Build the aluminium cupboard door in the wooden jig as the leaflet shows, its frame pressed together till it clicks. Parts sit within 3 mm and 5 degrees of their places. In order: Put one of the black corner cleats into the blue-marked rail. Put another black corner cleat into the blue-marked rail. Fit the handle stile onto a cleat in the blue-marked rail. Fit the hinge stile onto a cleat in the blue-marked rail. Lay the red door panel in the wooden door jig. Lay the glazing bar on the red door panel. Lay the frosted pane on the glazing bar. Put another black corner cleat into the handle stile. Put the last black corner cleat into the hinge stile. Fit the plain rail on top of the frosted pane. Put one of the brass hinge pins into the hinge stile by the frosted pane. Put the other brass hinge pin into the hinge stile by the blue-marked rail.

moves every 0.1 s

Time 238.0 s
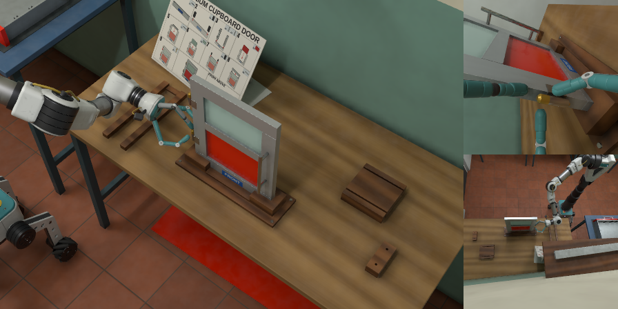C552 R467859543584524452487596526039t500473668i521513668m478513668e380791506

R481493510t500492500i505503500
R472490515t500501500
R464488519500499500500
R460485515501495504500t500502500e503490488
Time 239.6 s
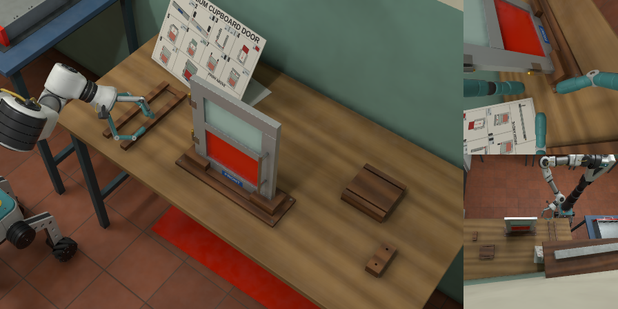C552 R436845542579561499441577524044t500471667i524514668m476514667e376754466

hold
hold
hold
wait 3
Rt500497504i502501504m497501504
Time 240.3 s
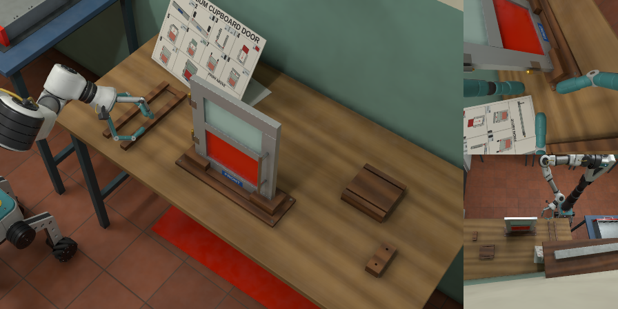C552 R436844542578562501439576524044t500471667i524514668m476514667e375752464

Rt500482518i514508518m486508518
Rt500458529i535520529m465521530
Rt500445525i543525525m457525526
Rt500457512i536520513m464521513
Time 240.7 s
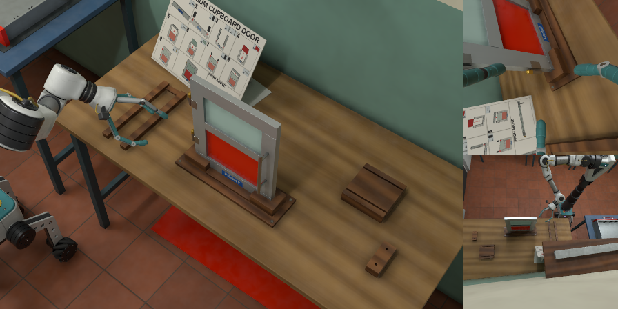C552 R436844542578562501439576524128t500427698i560535697m440535698e375752464

Ri524514502m476513502
Rt500492500
Rm495503499
hold
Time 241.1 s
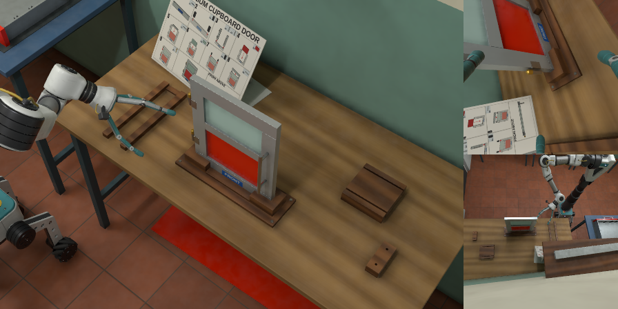C552 R436844542578562501439576524175t500404700i583548699m417548699e375752464

hold
hold
hold
hold
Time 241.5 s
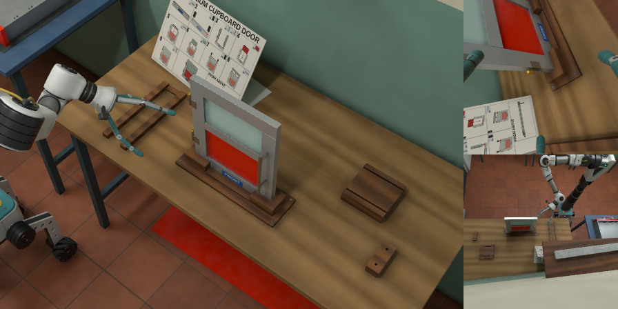C552 R436844542578562501439576524175t500404700i583548699m417548699e375752465

hold
hold
hold
hold
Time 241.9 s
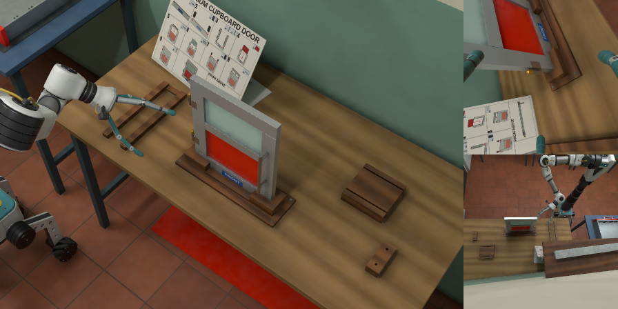C552 R436844542578562501439576524175t500404700i583548699m417548699e375752465

done
